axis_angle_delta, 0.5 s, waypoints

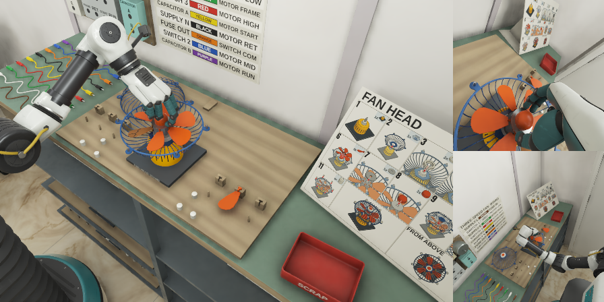R 500 -383 162, 0 0 -100, 3 -100 0, 41, tips 15 19 125, 23 75 125, 6 75 125, -10 40 66, -21 39 59. Base. Camera 18 -861 731, 60 35 -72, 52 -85 1

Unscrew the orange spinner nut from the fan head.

position: 0.0 -0.1 0.0; gripper: 2.9; thumb: 0.0 0.3 -0.1; index: 0.0 -0.8 0.0; middle: 0.0 -0.9 0.0; ring: 0.0 0.0 0.0; little: 0.0 0.0 0.0
base: 0.0 0.0 0.0
